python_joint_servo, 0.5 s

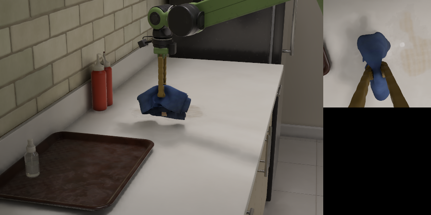R joints 20 28 110 0 89 -22, 769 -266 126, 0 -1 -100, 4 -100 1, 13. Torso joints 181. Camera 300 1436 655, 25 -91 -32, -96 -27 0
arm.servo_j([0.353, 0.484, 1.920, 0.001, 1.551, -0.388])
arm.gripper.move(0.013)
torso.move(0.181)

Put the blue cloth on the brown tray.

arm.servo_j([0.284, 0.399, 1.854, 0.002, 1.551, -0.319])
arm.gripper.move(0.008)
